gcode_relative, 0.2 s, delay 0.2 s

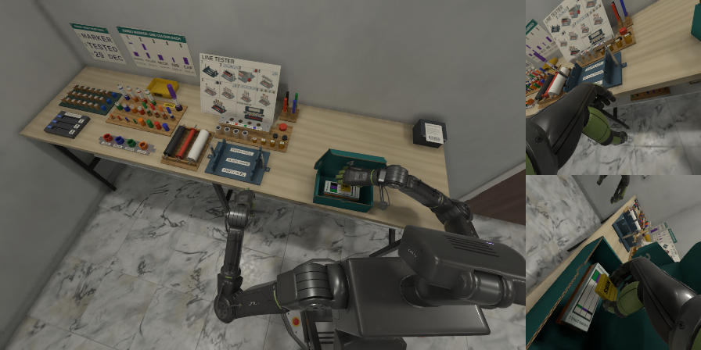R 448 -6 895, 34 -2 -94, 23 97 6, 34, tips 14 21 125, 21 70 126, 5 68 125, -12 63 121, -27 65 109. L 370 393 863, 6 -13 -99, -100 -6 -5, 67, tips 15 -6 125, 21 -88 125, 4 -88 125, -13 -88 121, -27 -90 109. Base. Camera -6 339 1783, 49 1 -87, -2 -100 -2

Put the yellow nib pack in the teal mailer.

T1 G91 G1 X-0.6 Y0.3 Z-13.5 A0.0 B0.0 C0.0 S18.8
T1 M100 (thumb) -0.2 -1.3 0.2
T1 M100 (index) 0.3 1.0 0.4
T2 G91 G1 X0.0 Y0.0 Z0.0 A0.0 B0.0 C0.0 S66.8
